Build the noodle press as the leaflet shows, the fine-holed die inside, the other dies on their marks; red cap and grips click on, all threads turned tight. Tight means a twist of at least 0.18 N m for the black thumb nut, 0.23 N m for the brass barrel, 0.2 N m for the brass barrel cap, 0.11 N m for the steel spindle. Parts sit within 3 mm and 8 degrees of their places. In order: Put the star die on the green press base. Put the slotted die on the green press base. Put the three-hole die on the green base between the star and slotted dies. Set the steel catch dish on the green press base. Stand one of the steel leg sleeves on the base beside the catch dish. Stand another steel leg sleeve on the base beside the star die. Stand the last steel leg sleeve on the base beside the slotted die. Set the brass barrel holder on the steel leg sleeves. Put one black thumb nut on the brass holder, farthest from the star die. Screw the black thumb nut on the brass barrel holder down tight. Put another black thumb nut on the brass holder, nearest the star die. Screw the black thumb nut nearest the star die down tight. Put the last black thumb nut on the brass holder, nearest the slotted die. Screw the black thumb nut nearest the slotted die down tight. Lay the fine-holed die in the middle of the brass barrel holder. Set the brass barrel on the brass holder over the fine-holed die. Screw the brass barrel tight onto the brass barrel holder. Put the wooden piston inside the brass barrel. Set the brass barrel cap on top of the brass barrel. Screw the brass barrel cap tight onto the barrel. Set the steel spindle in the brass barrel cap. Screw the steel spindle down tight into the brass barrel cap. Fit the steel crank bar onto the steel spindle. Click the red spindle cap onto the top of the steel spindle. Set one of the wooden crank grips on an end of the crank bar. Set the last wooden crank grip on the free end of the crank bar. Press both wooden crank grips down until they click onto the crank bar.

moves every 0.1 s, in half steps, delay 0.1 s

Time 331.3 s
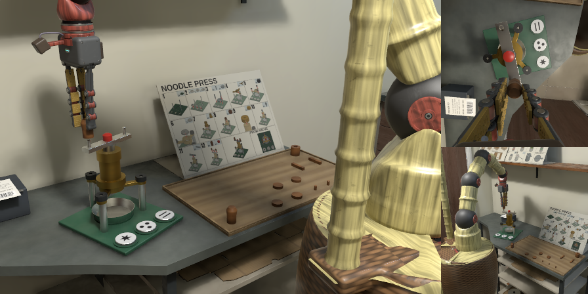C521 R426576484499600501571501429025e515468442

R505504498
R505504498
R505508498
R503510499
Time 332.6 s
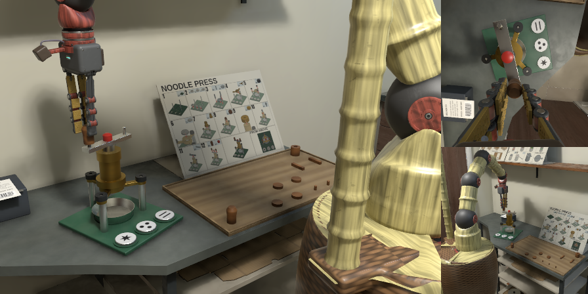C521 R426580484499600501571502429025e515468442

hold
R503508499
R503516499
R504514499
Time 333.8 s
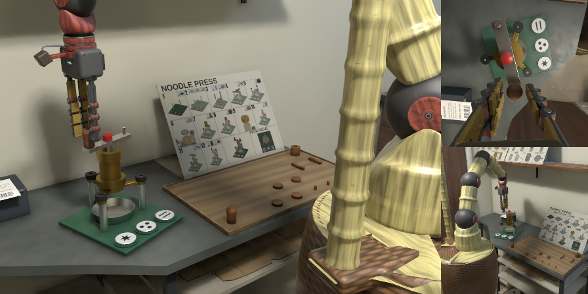C521 R426583484499600501571502429043e514469443

R503490497
R503466499
R504440499
R513426500
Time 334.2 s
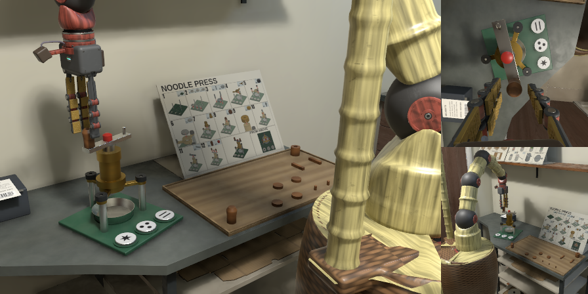C521 R426579484499600501571502429046e515469442

R527436501
R558470505
R588510507
R611544509500498500500
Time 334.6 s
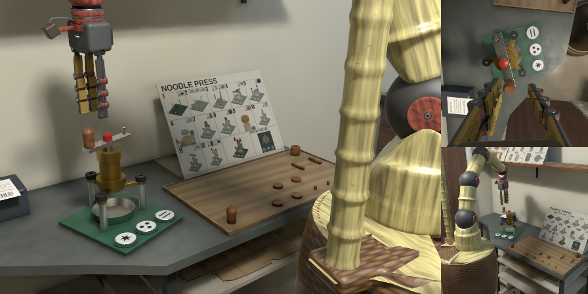C521 R434570485498600501571502429046e522462441

R619562510
R622574508499498497500
R620576508
R619576510
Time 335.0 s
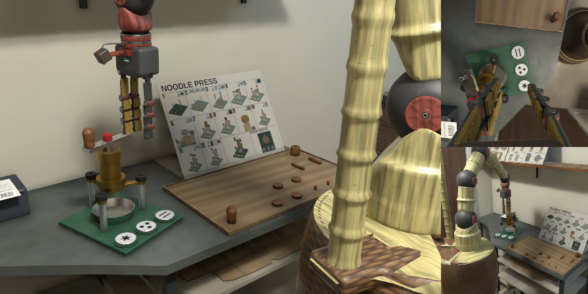C521 R458584487498600501572502430046e533458440

R619576510501498498500
R622576508
R620574508
R614570508
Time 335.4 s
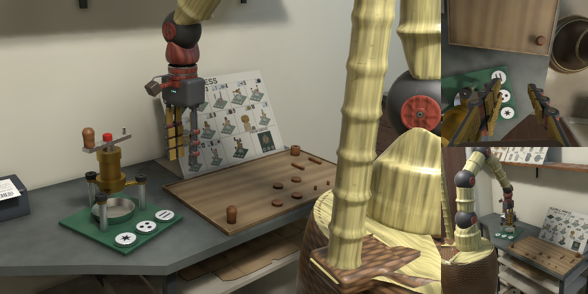C521 R482600489499600501572501431046e541457442

R603566508501498498500
R587560507
R570550505
R548538502
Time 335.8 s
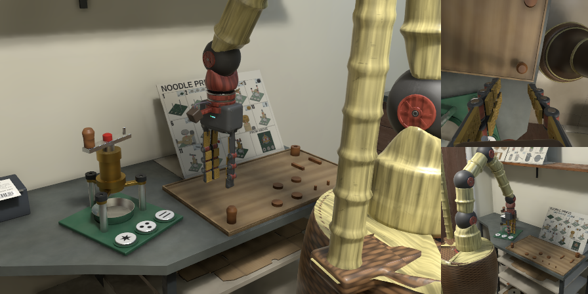C521 R501614491499600500573501432046e545460447

R532530500
R513516500
hold
hold
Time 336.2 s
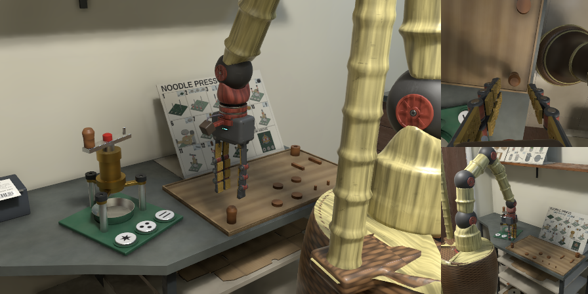C521 R507620491500600501573501432046e545462450

hold
R504518499
R504542499
R504554499
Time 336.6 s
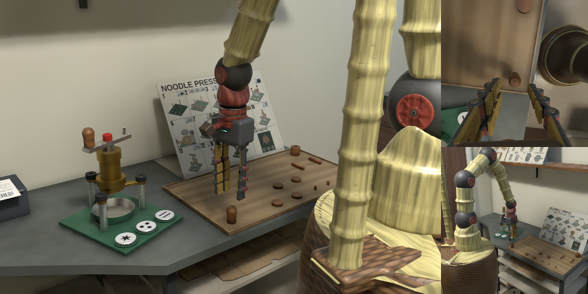C521 R507623491500600501573500432046e544463451

R502548501
R505536498
R505524498
R503508499
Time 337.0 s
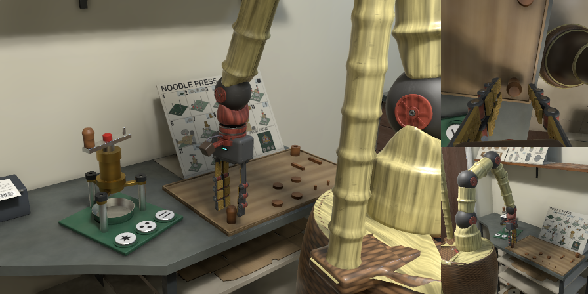C521 R507633491500600501573500432046e539470456

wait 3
R503498499500500500460
R503498499500500500460
R503498499499500502460
hold
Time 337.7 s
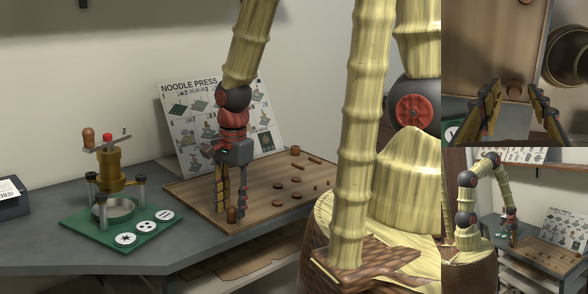C521 R507634491500600501573501432046e539471457

R503496499500500500500
R503496499500500500460
hold
hold
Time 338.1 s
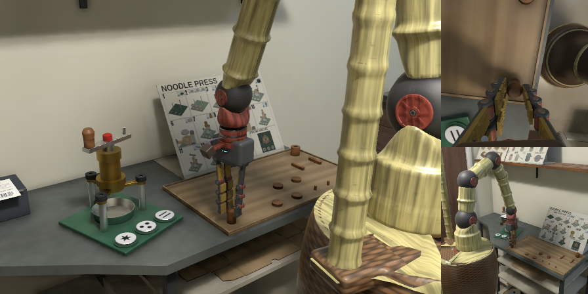C521 R507633491500600501573501432026e539471457

hold
hold
hold
hold
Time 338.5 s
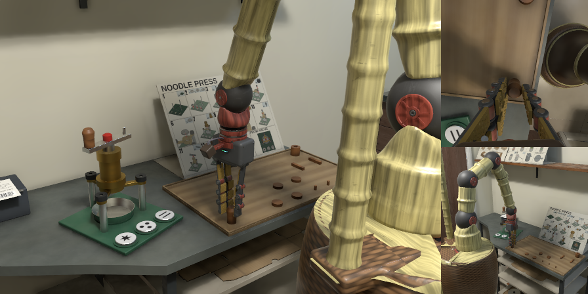C521 R507633491500600501573501432025e539471457

R502466501500494500500
R497434501500482500500
R472402507500460500500
R445392511500440500500
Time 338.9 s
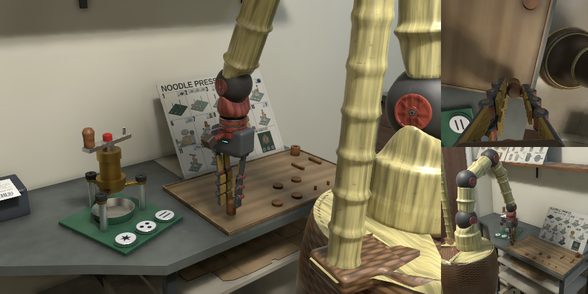C521 R506625491499600501579501438025e542467454

R415394519500428500500
R399402524498422499500
R389410527498420499500
R386412528500422500500
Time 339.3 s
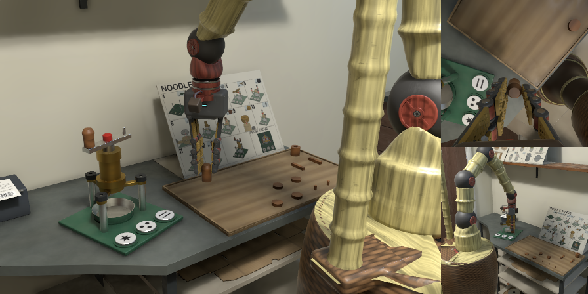C521 R489605495500600501599500485025e543460447

R389412527499422502500
R390410525499422502500
R392414524499424502500
R395420523501428503500
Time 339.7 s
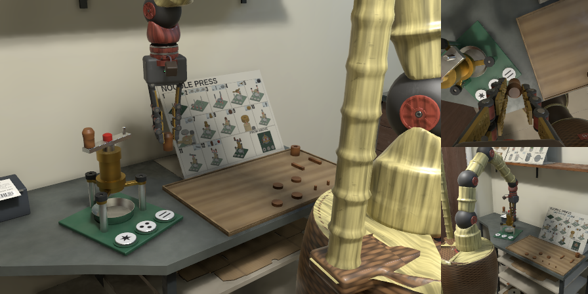C521 R465587501500600500592500539025e536459447

R406432520499438502500
R420444517499446502500
R438464514499458502500
R454480512501468503500
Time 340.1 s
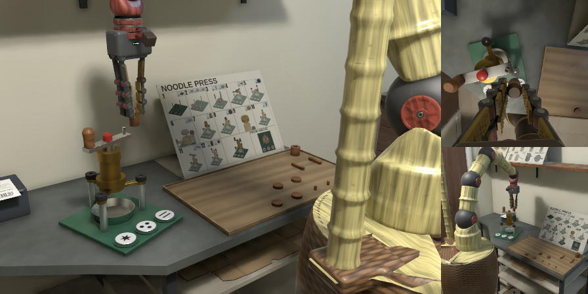C521 R446574505500600500567500574025e527463449

R475502504501480503500
R493514502501488503500
R503514499
hold
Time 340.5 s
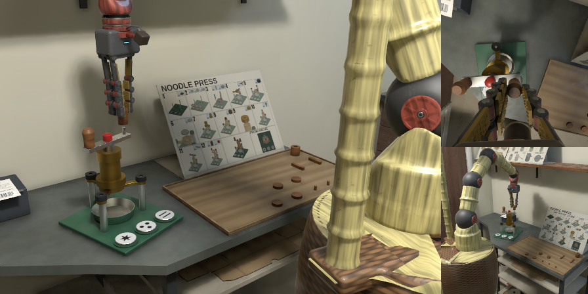C521 R441576506499600501557500582025e523466451

hold
hold
R504498501
R504500501501500498500
R504502501
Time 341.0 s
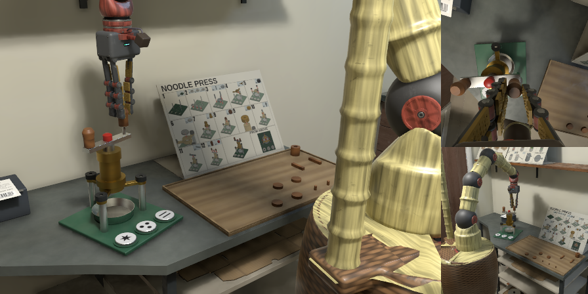C521 R441576506499600501557500582025e523466451

R503506499
R503510497
R505510498
R504506499
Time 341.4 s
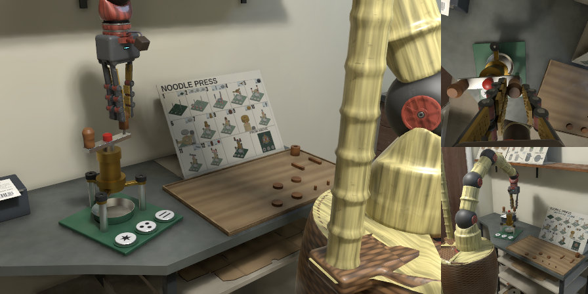C521 R441579506500600501557499582025e522467452

hold
hold
hold
R503506499
R503514499
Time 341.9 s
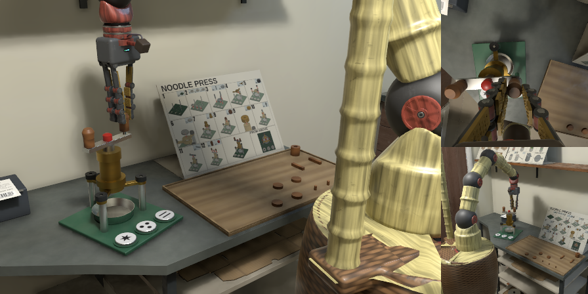C521 R441579507500600501557499582025e522467452

R505512498
R503502499
hold
hold
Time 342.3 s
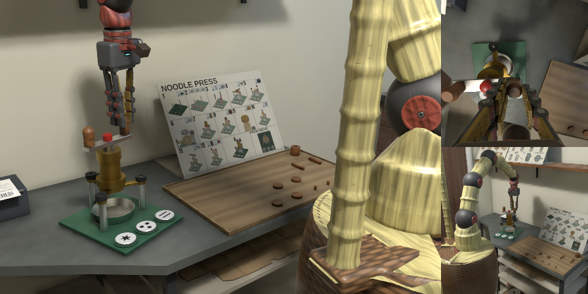C521 R441582507500600501557499582025e521468452

R504498499500500500540
R504498499500500500540
R504498499500500500540
R503498497500500500540
R503498497500500500540
R503496499500500500540
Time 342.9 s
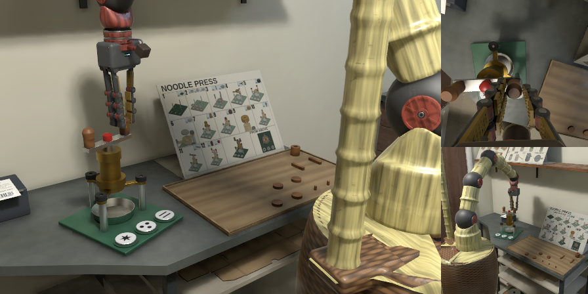C521 R442582506500600501557500582031e521468452

R503494499500500500540
R504494499500500500540
R504496499500500500540
R503496499500500500534
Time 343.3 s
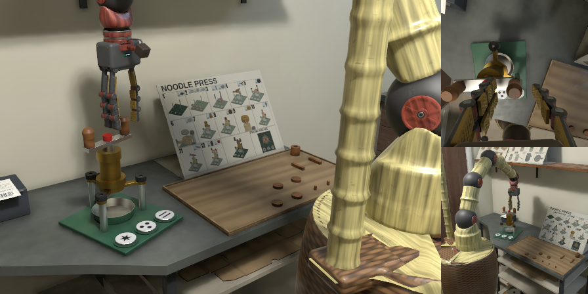C521 R442582506500600501557500582065e521468452

R503496499
hold
hold
hold
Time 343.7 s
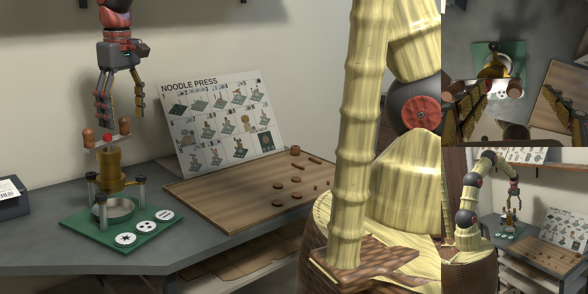C521 R441582506500600500557499582094e521468452

R503492499
R498472493
R493454485
R480460466
R471480448
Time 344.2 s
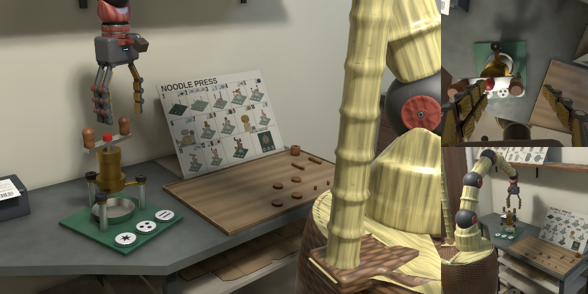C521 R440578505500600501557500582094e522467451

R469498449
R475502462499500502500
R490502480
hold
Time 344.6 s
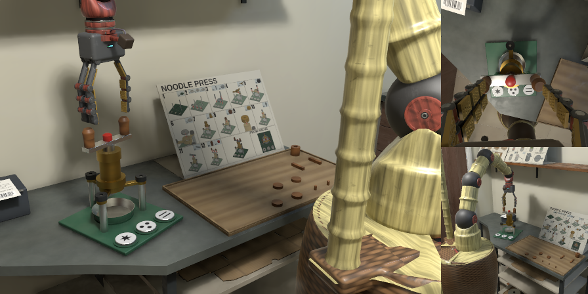C521 R434576496500600501557499582094e519467447

hold
hold
R503506499
R501514498
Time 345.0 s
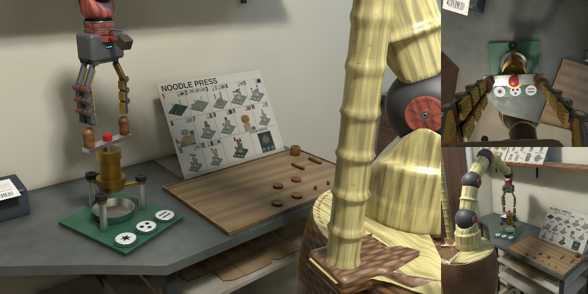C521 R434576495499600500557500582094e519467447

R503516499
R503510499
R505510498
R505516498
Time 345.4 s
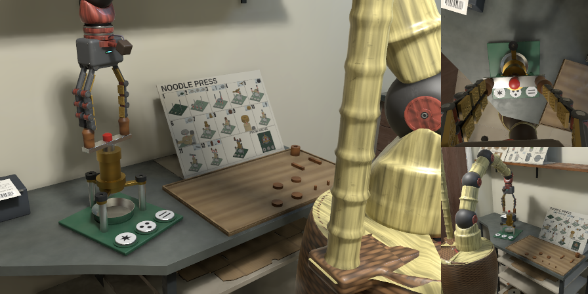C521 R434579495499600500557500582095e519468447

R505524498498500499500
R503534497
R503544497498500499500
R503552497498500499507
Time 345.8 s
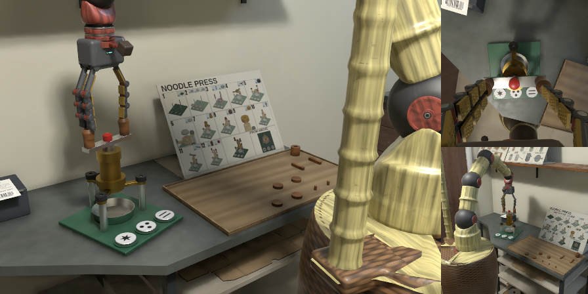C521 R434579495499600500557501582097e518468448

R505556498
R505560498496500499500
R503560497496500499490
R504556495499500497492
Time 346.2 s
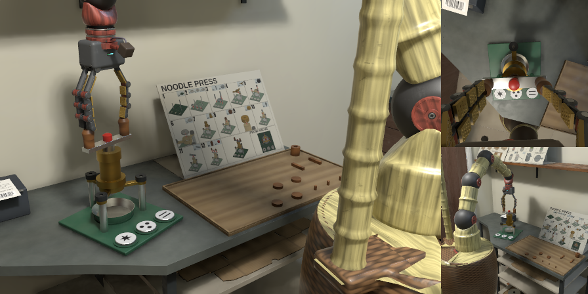C521 R434580496498600500557502582101e517469449

R502544494
R502530494
R502514494501500496500
R502498494
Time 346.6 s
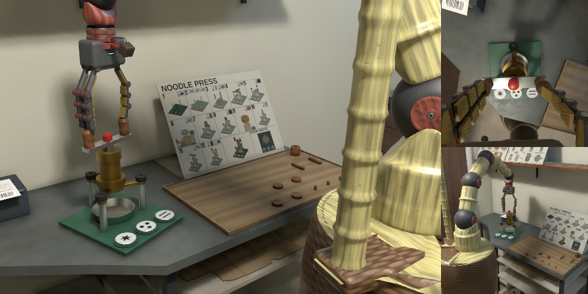C521 R434580496498600499557502582099e517469449

R504486495
R505478498
R508476496
hold
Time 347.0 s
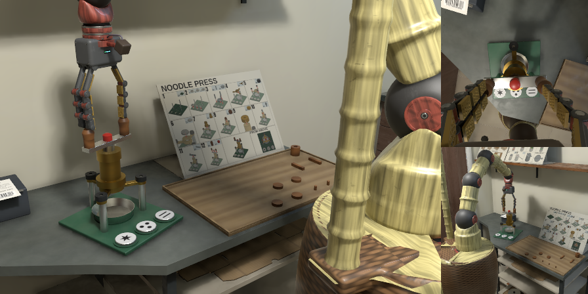C521 R433578495500600500557500582094e518468448

hold
hold
hold
hold
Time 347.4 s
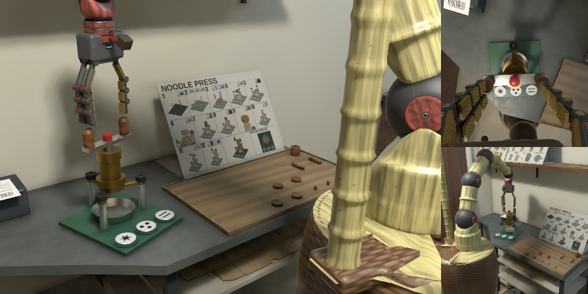C521 R434576495499600500557501582094e519467447

hold
R503496499
hold
hold
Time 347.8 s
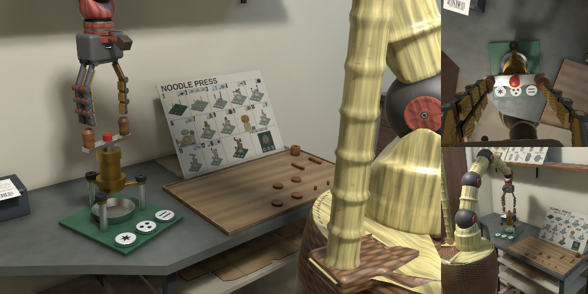C521 R434576495499600500557501582094e519467447

R523490489
R546482476
R573470460
R589466450
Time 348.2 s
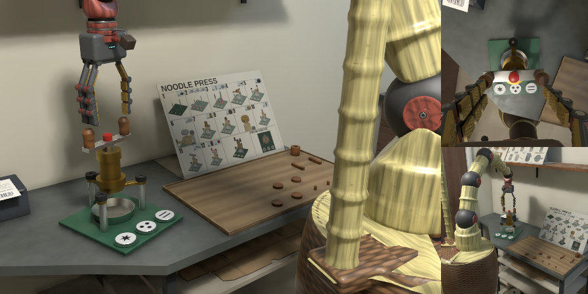C521 R436576494499600500557501582094e523464445

R590466448
R581472454
R566476463
R555480470
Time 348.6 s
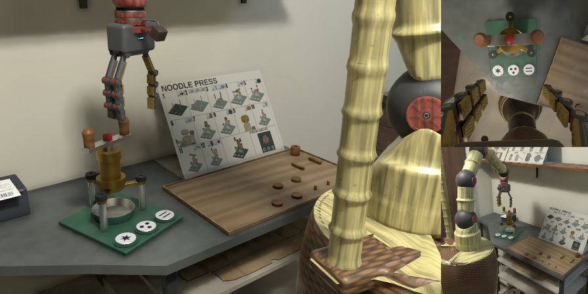C521 R455569483498600501557501582094e538454436

R542486476
R531488483
R518492489
hold
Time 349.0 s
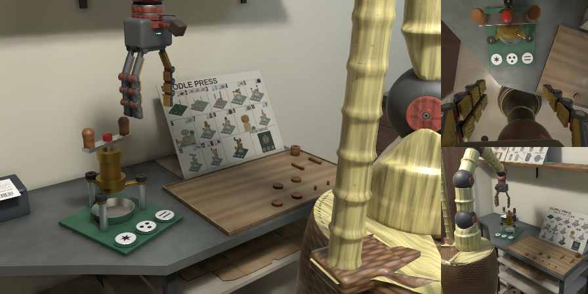C521 R463567478499600500557501582094e546450432

hold
hold
hold
hold
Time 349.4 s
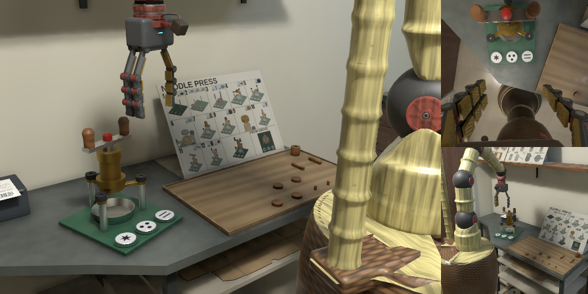C521 R464567478499600500557501582094e546450432

hold
hold
hold
hold
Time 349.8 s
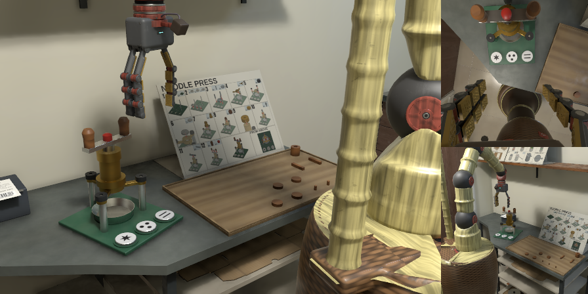C521 R464567478499600500557501582094e546450432

hold
hold
hold
hold
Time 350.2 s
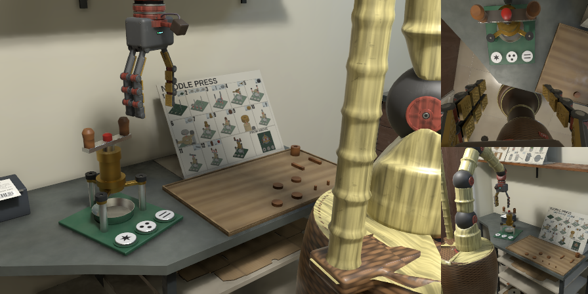C521 R464567478499600500557501582094e546450432

done
